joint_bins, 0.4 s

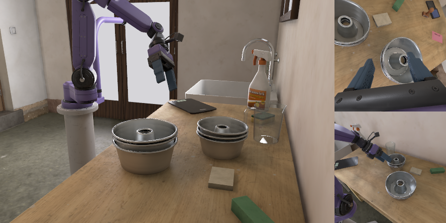R joints 42 -64 -1 125 -50 59 -120, 419 -113 237, 36 -56 -75, -27 -83 49, 72. Camera 665 -998 417, -26 92 -29, 96 27 0

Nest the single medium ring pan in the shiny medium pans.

127 128 126 125 130 131 124 255
